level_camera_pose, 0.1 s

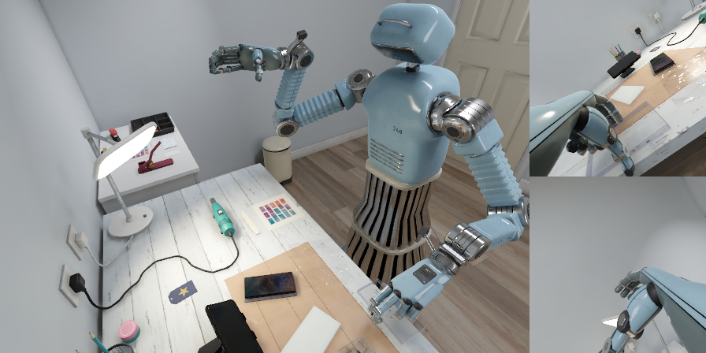R -98 193 802, -27 32 -91, -93 -33 15, 108, tips 16 23 126, 25 155 127, 7 155 127, -11 156 122, -28 156 103. L 260 707 387, -9 100 0, 89 8 44, 77, tips 16 -41 127, 26 -134 127, 7 -134 127, -10 -63 66, -21 -61 58. Camera 1502, -5 57 82, 100 9 0
R476548451473532409407467515108t500500500i500500500m500500500r500500500l500500500 L565677347491600500589508544077t500500500i500500500m500500500r500500500l500500500

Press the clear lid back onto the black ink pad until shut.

L561673350491600499587508548074t499499500i500502500m500501500r500500499l501500500
